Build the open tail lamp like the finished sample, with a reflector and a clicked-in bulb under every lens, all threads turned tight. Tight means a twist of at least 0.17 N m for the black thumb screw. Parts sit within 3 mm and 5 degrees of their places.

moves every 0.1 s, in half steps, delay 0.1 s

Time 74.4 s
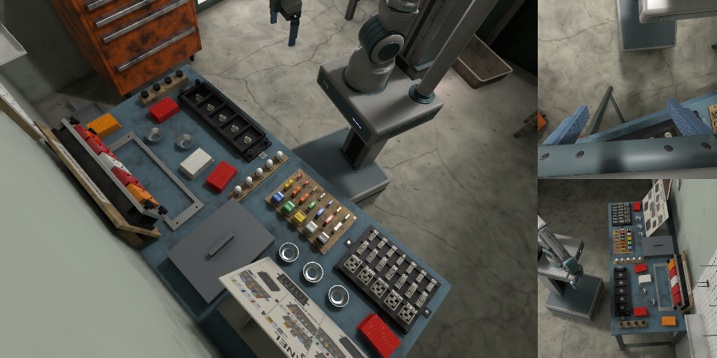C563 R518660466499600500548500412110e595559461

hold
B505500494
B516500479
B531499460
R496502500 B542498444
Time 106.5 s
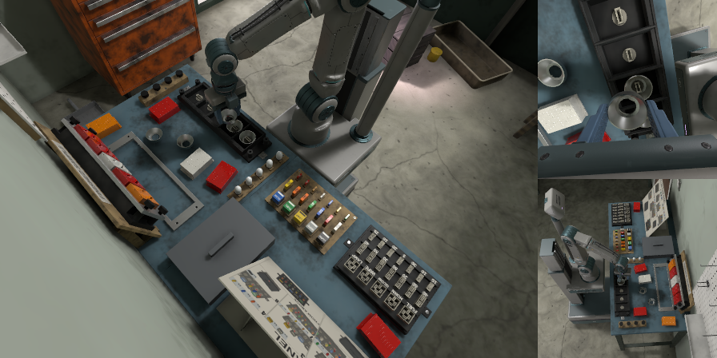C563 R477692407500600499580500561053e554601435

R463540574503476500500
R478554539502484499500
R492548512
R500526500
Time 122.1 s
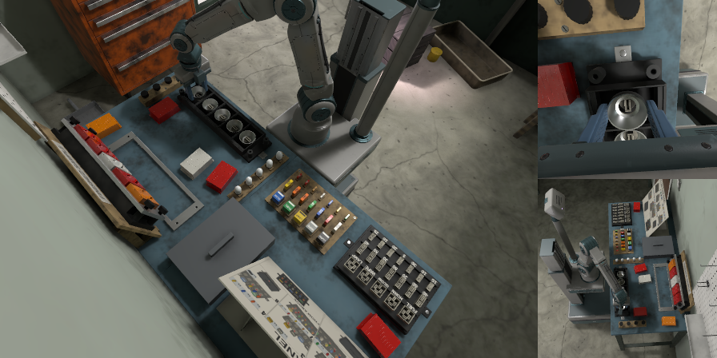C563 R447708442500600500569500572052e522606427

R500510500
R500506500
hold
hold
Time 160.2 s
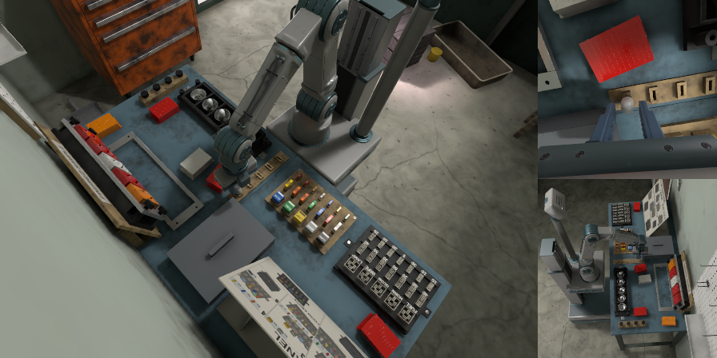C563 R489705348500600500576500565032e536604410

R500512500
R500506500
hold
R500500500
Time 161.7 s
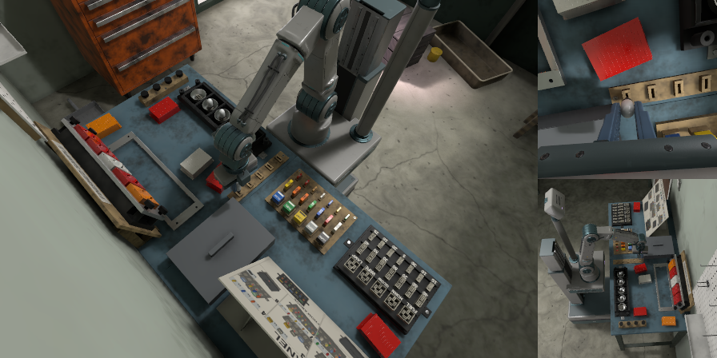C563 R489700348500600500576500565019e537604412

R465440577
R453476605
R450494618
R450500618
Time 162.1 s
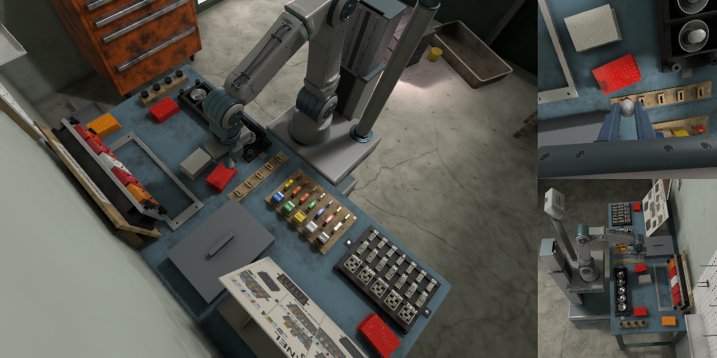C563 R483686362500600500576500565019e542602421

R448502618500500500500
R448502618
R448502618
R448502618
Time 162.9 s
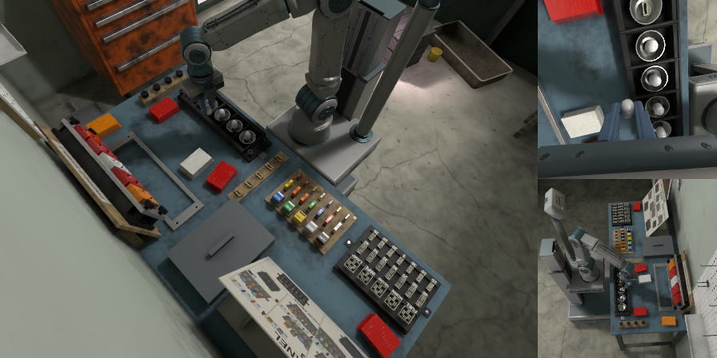C563 R461687410500600499576500565019e543601429

R448502618
R453518608500500500500
R461540590
R474558562
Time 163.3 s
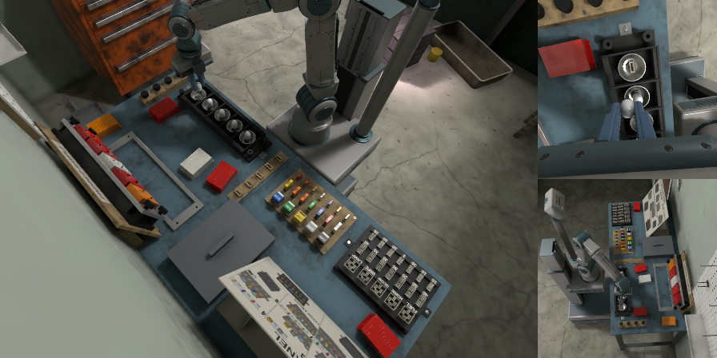C563 R451688434501600500576500565019e534602428

R486564527
R497552505
R500528497
hold
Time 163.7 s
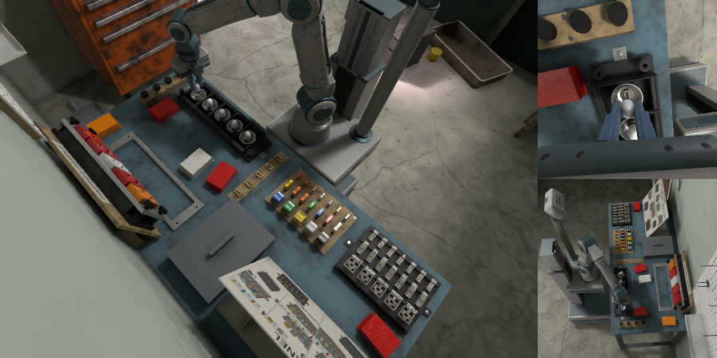C563 R447700442500600500576500565019e525604426

hold
hold
hold
R500508500
R501516502
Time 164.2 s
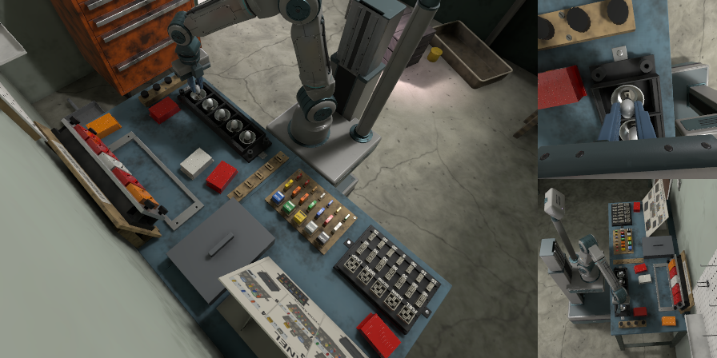C563 R447701442500600500576500565019e525605426

R501518502
R500512500
R500508500
R500506500
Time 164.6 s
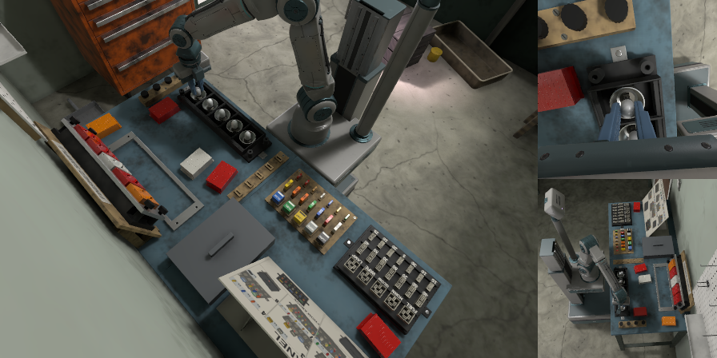C563 R447704442500600500576500565019e524605426

hold
hold
hold
R500506500
R500512500e495502507
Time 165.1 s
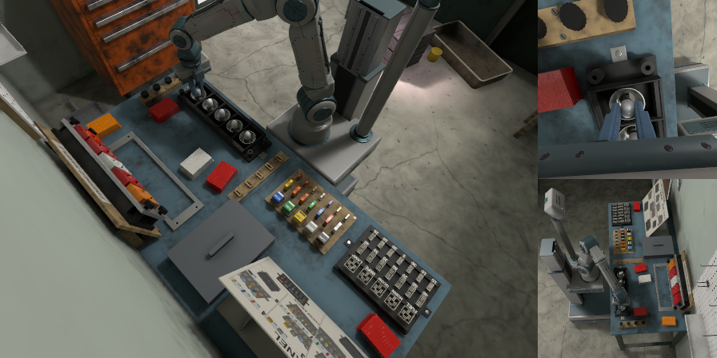C563 R447705442500600500576500565019e523605426

R500514500
R500516500
R500518500
R500514500
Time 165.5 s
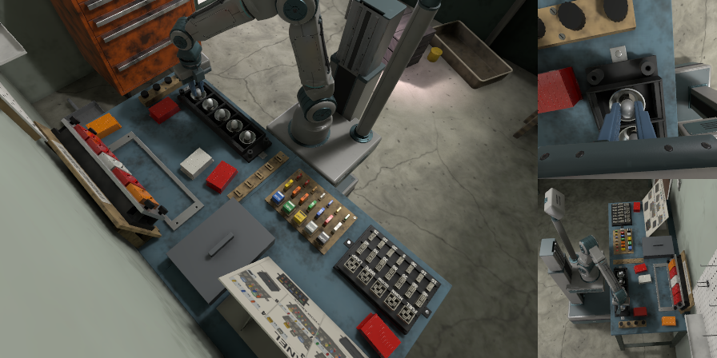C563 R447705442500600500576500565019e523605427

R500506500
R500500500
R500498500
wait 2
R500498500500500500540
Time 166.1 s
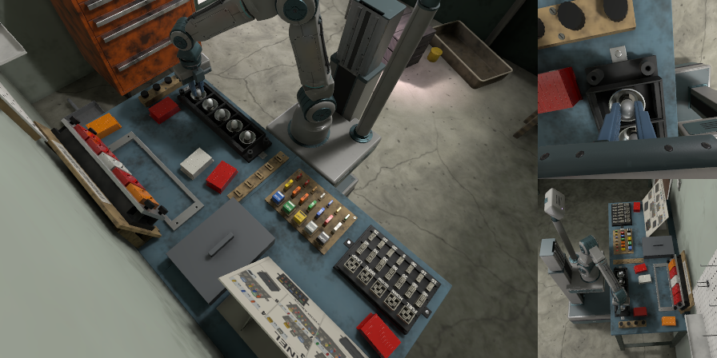C563 R447705442500600500576500565019e523605427

R500498500500500500540
R500498500500500500540
R500500500500500500519
hold
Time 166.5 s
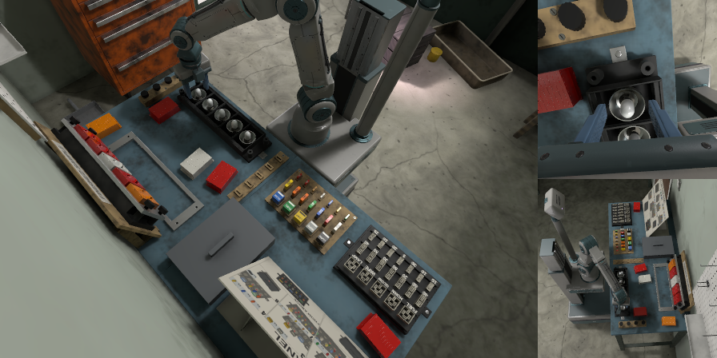C563 R447705442500600500576500565069e524605427

R502500499
R499484498499502498500
R497456497499504498500
R474440488499516498500
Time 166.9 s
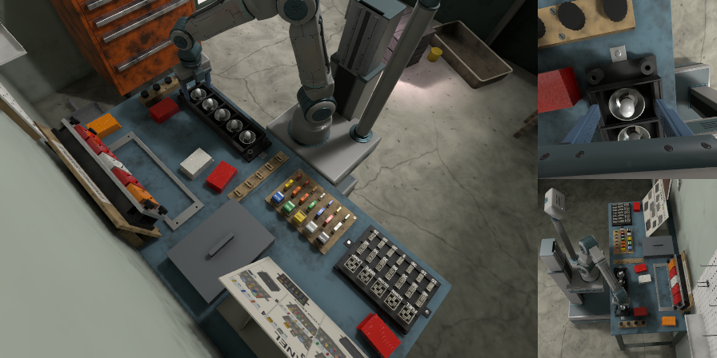C563 R447705442500600500576500565078e524605427

R436444471499536498500
R399466455497556497500
R382488448495568497500
R378500446493576498500
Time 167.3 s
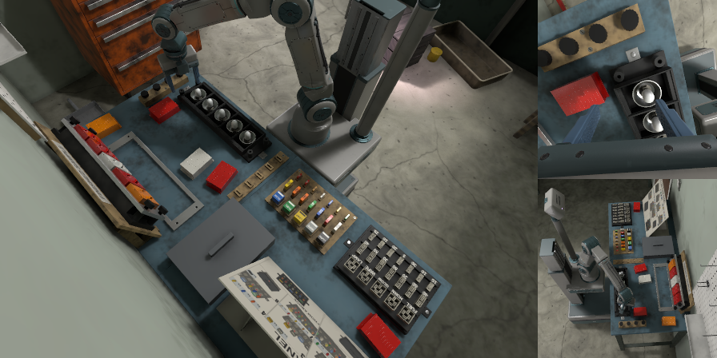C563 R436694437501600498589500546078e518607424

R375504446494580500500
R374502444493582501500
R374502444493584504500
R375502446493582504500
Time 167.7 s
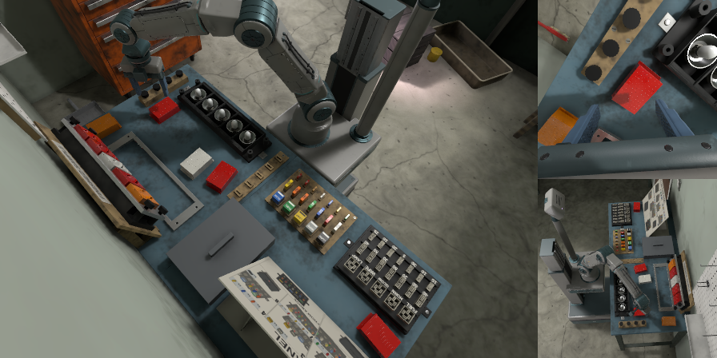C563 R411693425500600493600499492078e497619417

R374504447494578505500
R379514450495570504500
R392534455495560504500
R423554468497542505500
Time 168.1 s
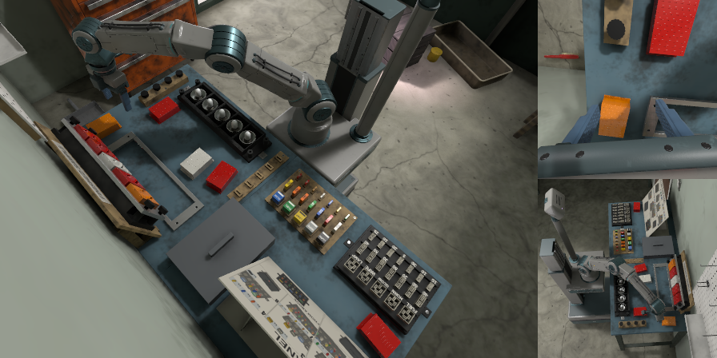C563 R386694414494599491581500442078e478638414

R461564485498522504500
R489550496
R498528501498502501500
hold
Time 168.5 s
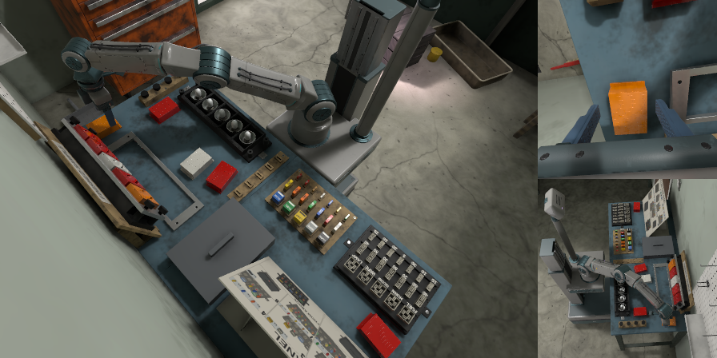C563 R376706409490599491568500427078e470650413

R501498502
hold
hold
R502514499e502502487
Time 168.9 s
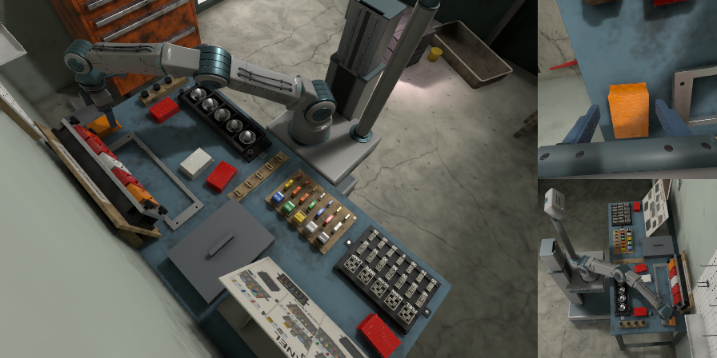C563 R376706410490599490568500427078e470649413

R502528496501502502500
R502530493
R500518497
R500510500
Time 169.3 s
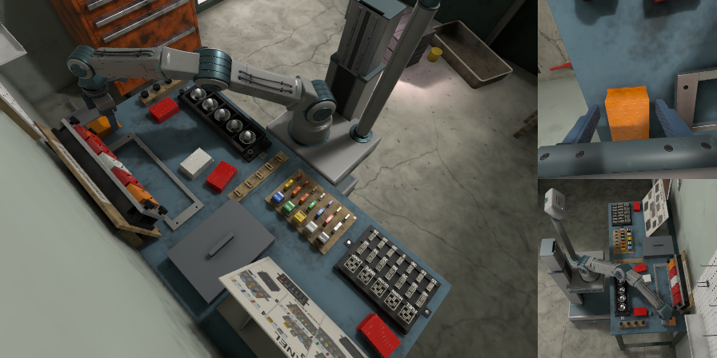C563 R376711409489599491567500426078e470649410

R499508498
hold
R500502500
hold
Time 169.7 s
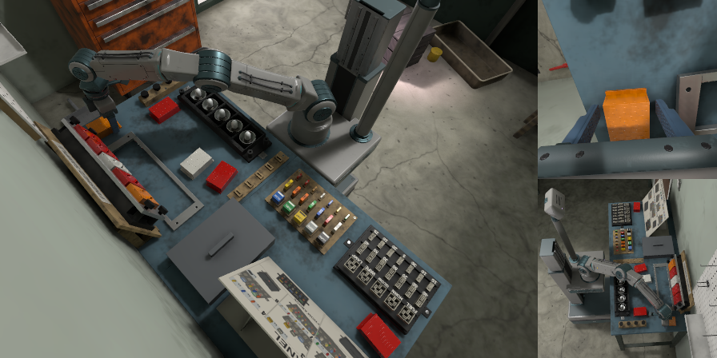C563 R376712409489599491567500426078e470650410

hold
hold
R500500500500500500466
hold
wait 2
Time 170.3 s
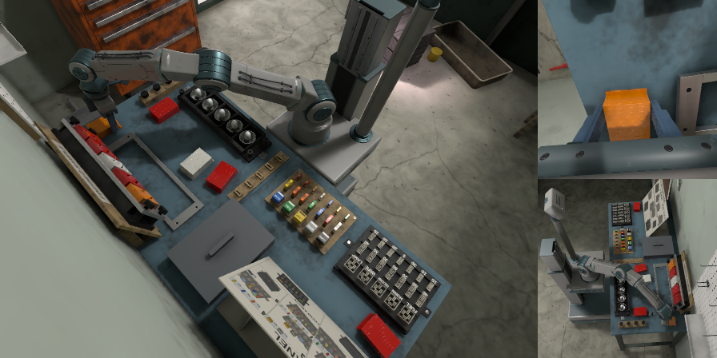C563 R376713409489599491567500426057e470650410

R500484500
R500456500
R500420500
R501392502
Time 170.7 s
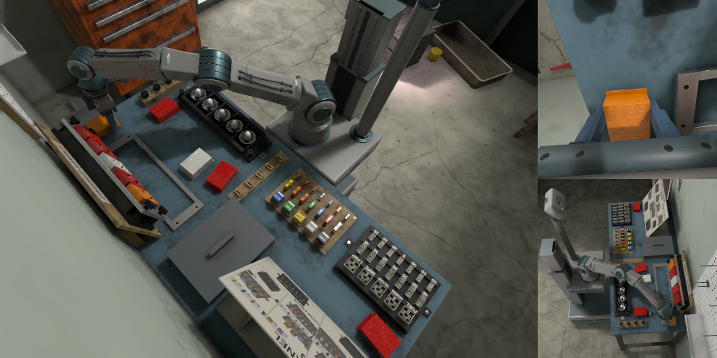C563 R376709409489599491567500426057e470649411

R517398517
R546428548
R576460562499498498500
R598484554
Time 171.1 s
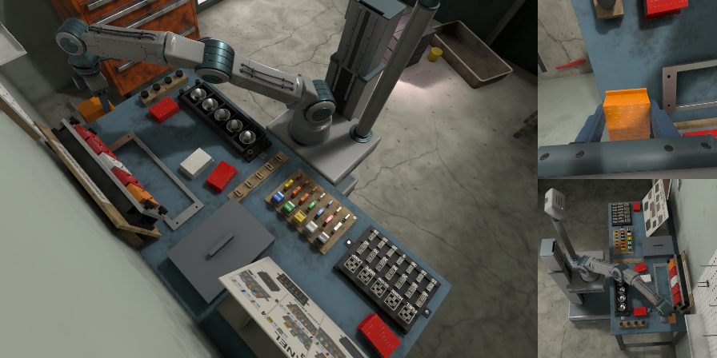C563 R378692411489599491567501426057e474643414

R609500533
R620502509502498499500e608410482
R627498489e613420485
R630498477502498499500
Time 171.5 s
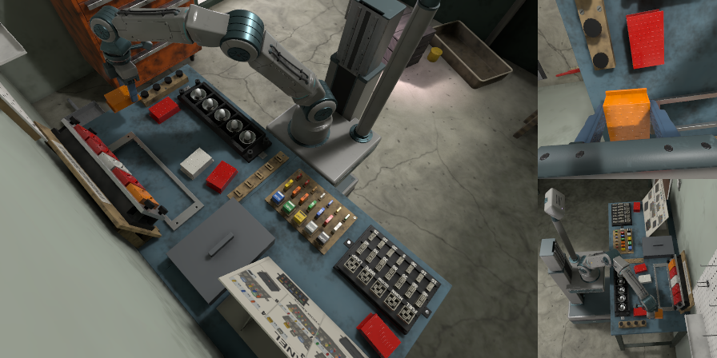C563 R401689421489599490568500427057e494622413

R630500474500498497500
R627500474500496497500
R627500474
R629498472
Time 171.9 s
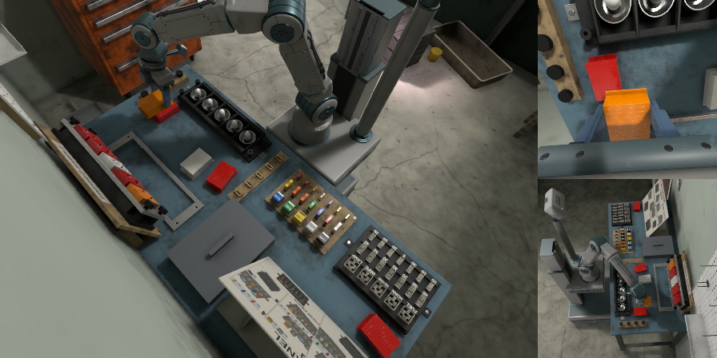C563 R427689416490599490569500428057e518608415

R630498474500498500500
R627498474
R627498474499498498500
R627498474500498497500
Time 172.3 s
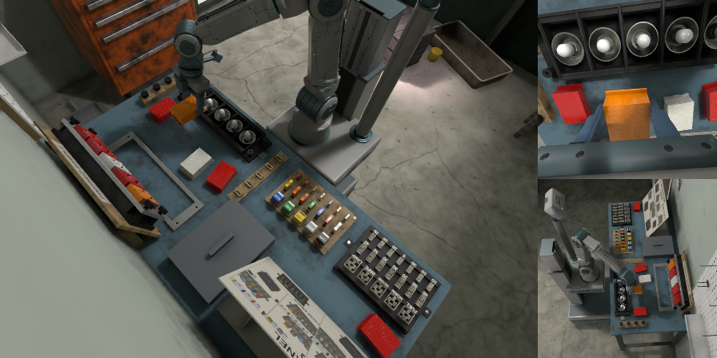C563 R453689411489599490570501429057e542601429

R627498474
R627498474502498499500
R623504475
R610520478499498498500
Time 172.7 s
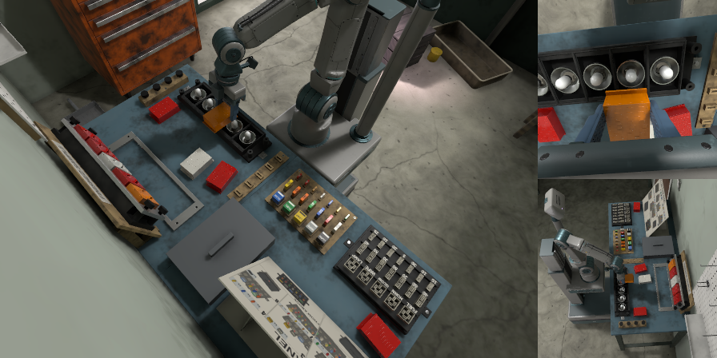C563 R480689405490599490571500430057e561603447

R587540482
R549554490
R517554496
R502534499
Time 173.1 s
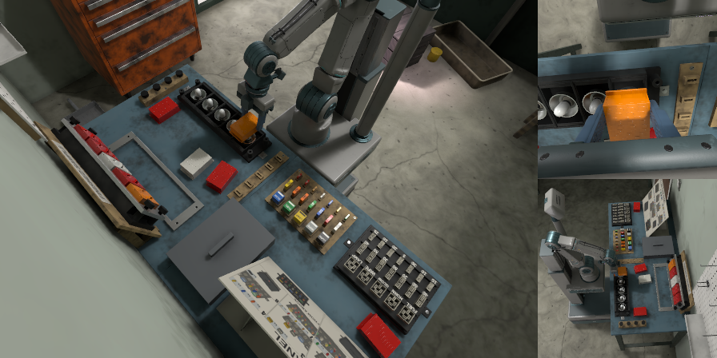C563 R497696402490599490572500431057e570607456

hold
hold
hold
hold
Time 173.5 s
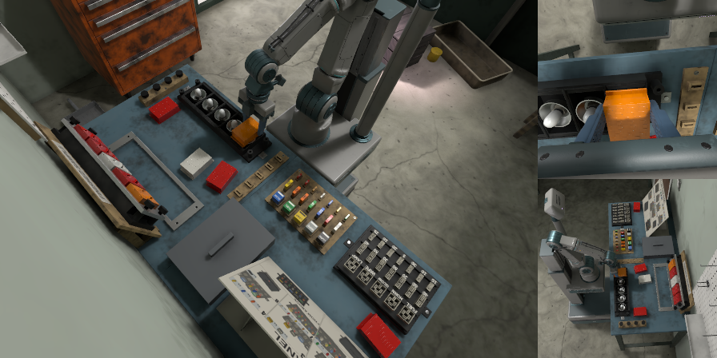C563 R498700402491599490572499431057e569606454

R501508502500498500500
R501516502
R501518502500498500500
R500512500
R500508500
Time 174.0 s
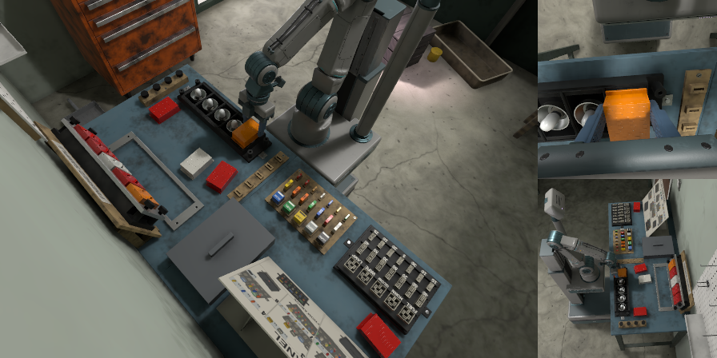C563 R498702402491599490573500431057e568606454

hold
R500502500
hold
R501500502
R503500503
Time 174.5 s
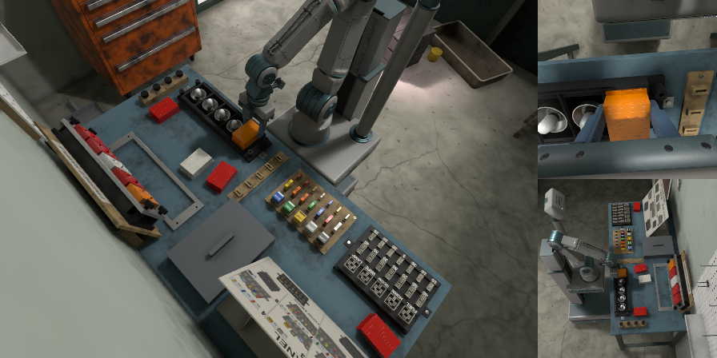C563 R498704402491599489573500432057e568605453

hold
hold
R500500500500500500500
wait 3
R500500500500500500515
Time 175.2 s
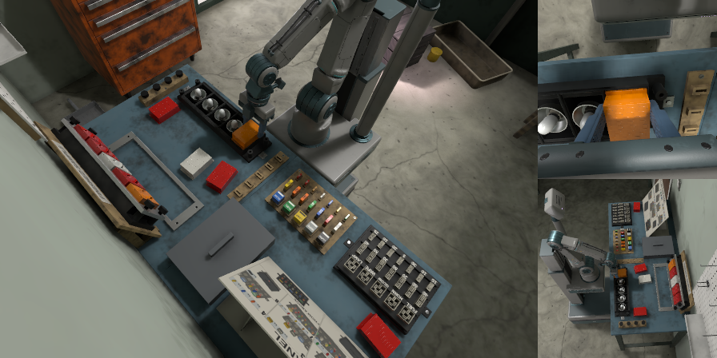C563 R498704402490599489573500431057e568605453

hold
hold
hold
R501488502
R503460500502498499500
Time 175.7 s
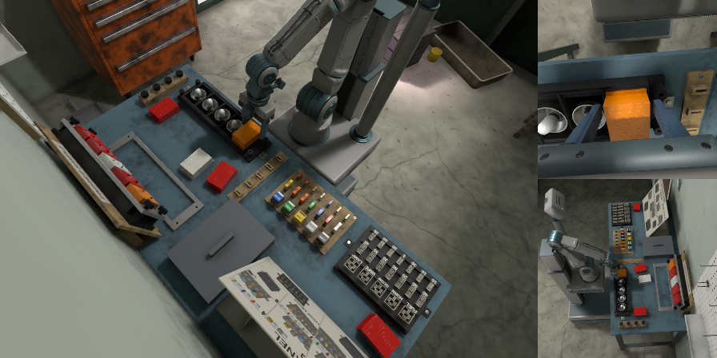C563 R498704402490599489573500431072e568605453

R511440485
R531442447500500503500
R551460412498502504500
R563480392497502503500
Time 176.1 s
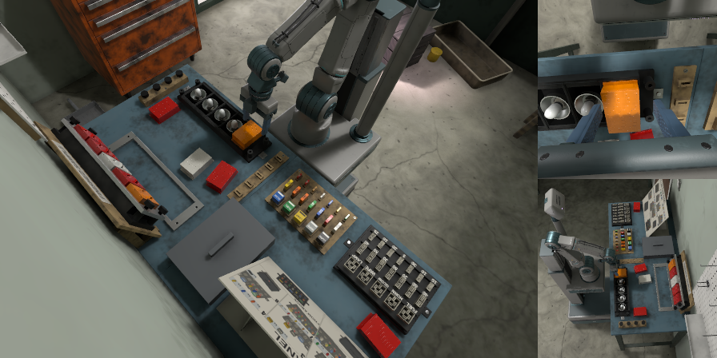C563 R501694398490599489573500432072e571607456

R566496386497502503500
R568502382495502504500
R571502382493502504500
R569500384493502504500
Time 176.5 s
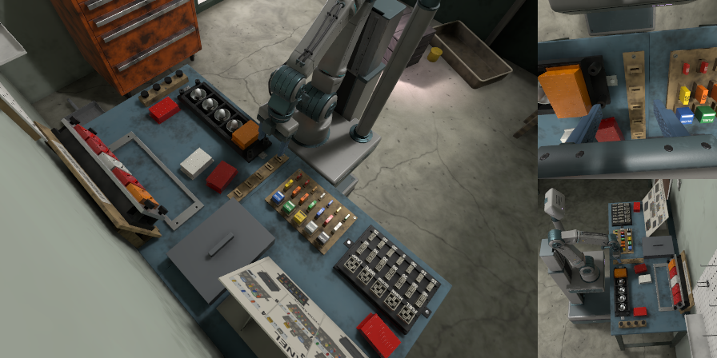C563 R514691375487598488572501431072e568605451

R568500382493502504500
R570502381494502505500
R570502381495500504500
R570502381493500504500
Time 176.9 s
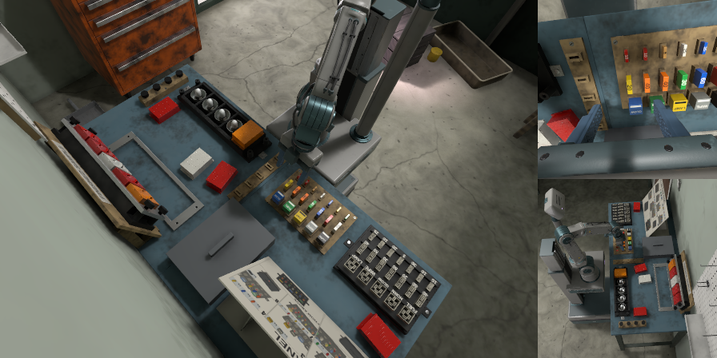C563 R527691355484597485571501429072e562602439

R568502379493502504500
R568502382493502504500
R570502381494502505500
R568502382494502505500
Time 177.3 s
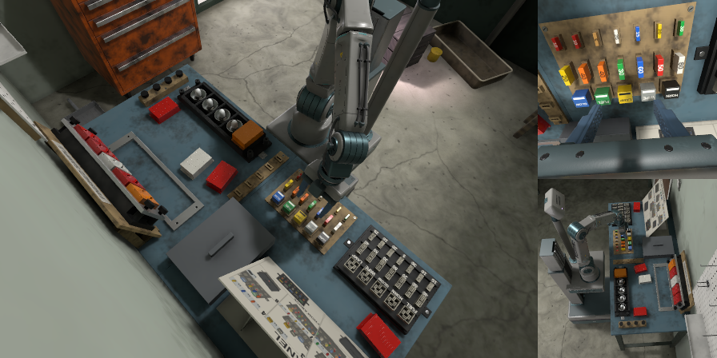C563 R543692328480596481570501428072e551602420

R570502381494502505500
R570502381494502505500
R569500384494502505500
R568500382494500505500
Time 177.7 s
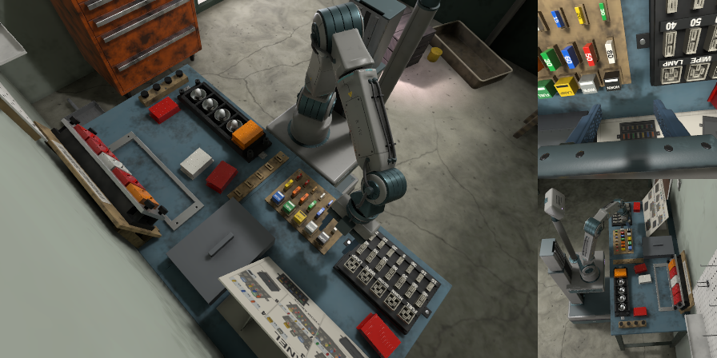C563 R557692304476595479569501427072e544608396

R568500382493500504500
R568502382494502505500
R569502384494502505500
R569502384494500505500
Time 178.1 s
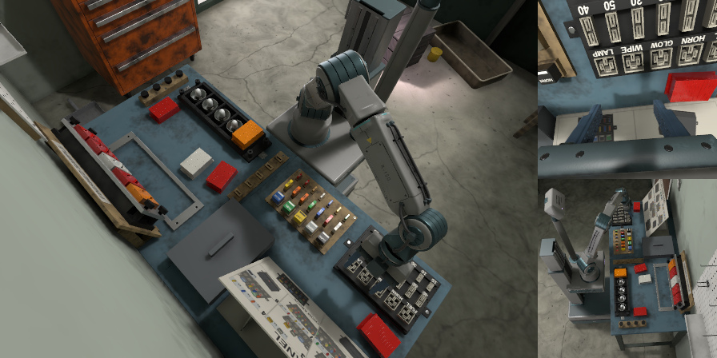C563 R569692284474593476568500426072e549620373

R564512390495500504500
R555536407495500504500
R541558431
R520566465
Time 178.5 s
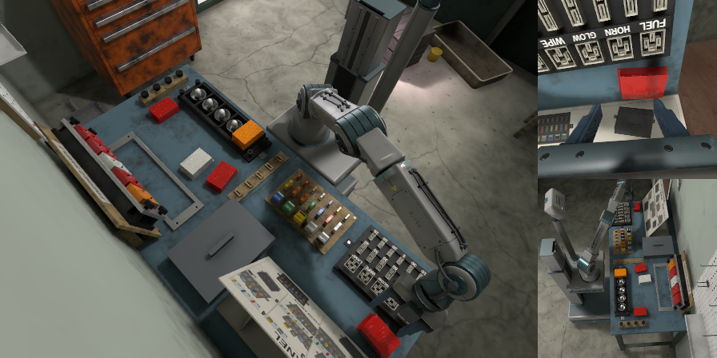C563 R583693261471592474567501426072e563641353

R504556489
R497530500
hold
R500500500
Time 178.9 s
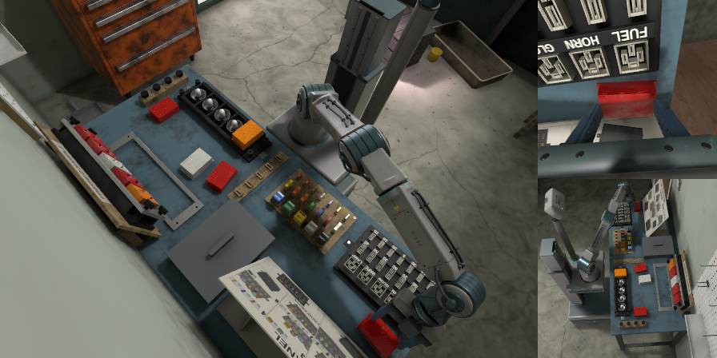C563 R587706255470591473567500426072e566648349

hold
hold
R500500500500500500536
hold
hold
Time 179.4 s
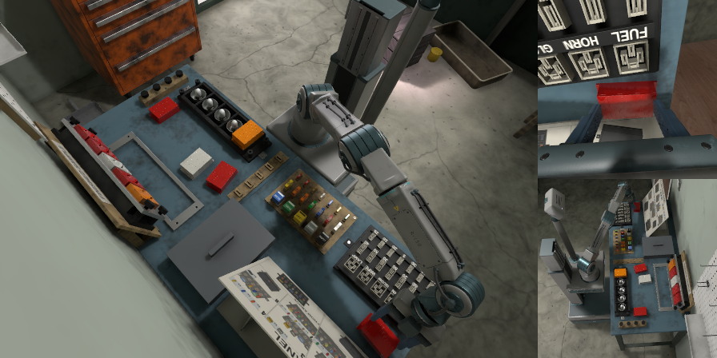C563 R587706254470591473567500426072e566648349

hold
R497506500500502500500
R493520495500506500500
R489532491500508500500
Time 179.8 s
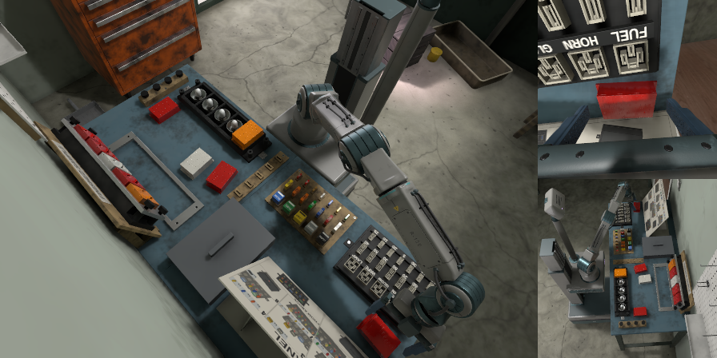C563 R587706254470591473567500425108e566648349

R489530491500506500500
R492520494
R495512497
hold
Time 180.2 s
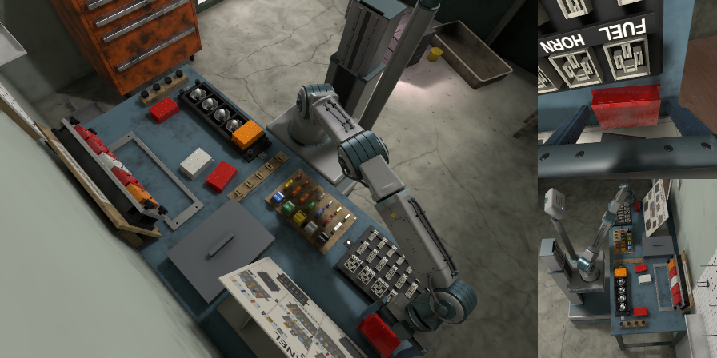C563 R585711253469591474564500423108e566651347

R499504498
hold
hold
hold
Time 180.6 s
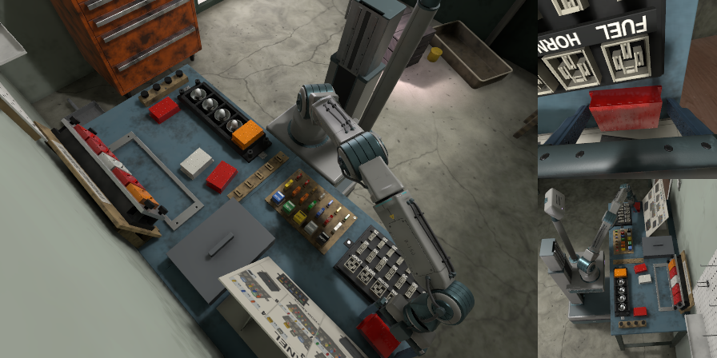C563 R585713252469591474564500423108e566652347

hold
R500500503500500500462
hold
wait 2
R500486500
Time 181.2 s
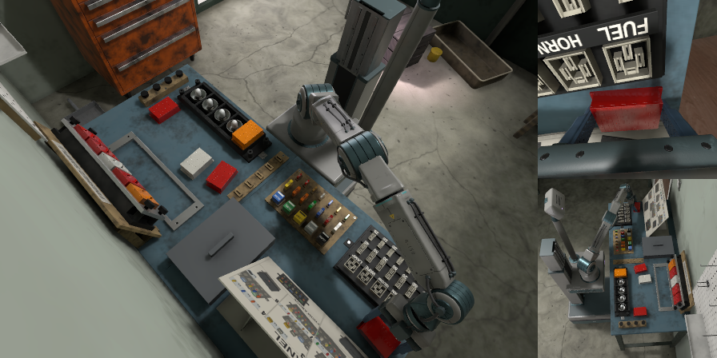C563 R585713253469591474564500423083e566651347

R500458500
R500424500
R498394504500498500500
R489390515500494500500
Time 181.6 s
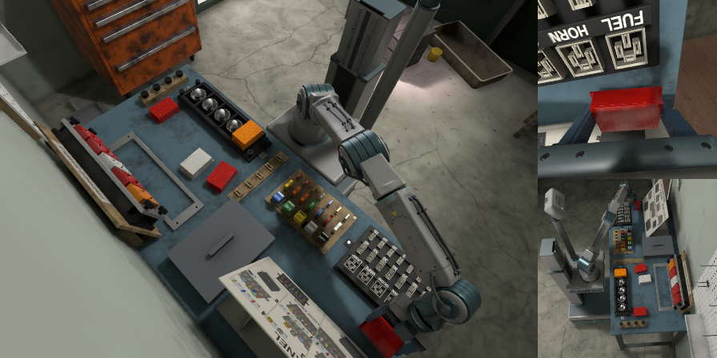C563 R585705253469591474564500423083e567650348

R471422537500490500500e457428539
R458462556500486500500e430404557
R451480573500484500500e424398575
R443490590500480500500
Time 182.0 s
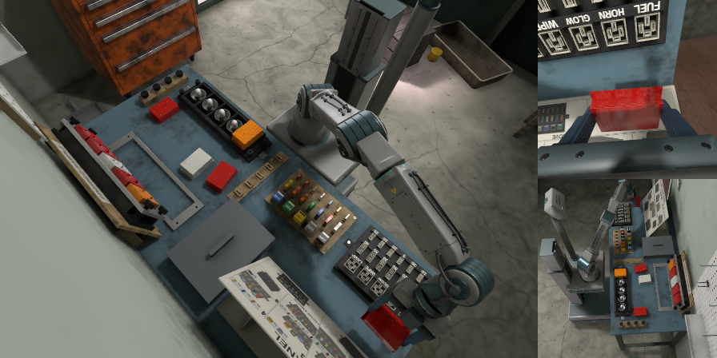C563 R580689259470591472569500427083e560638355

R432496605502474499500
R424500611502470499500
R425502613503468500500
R428502613503466500500
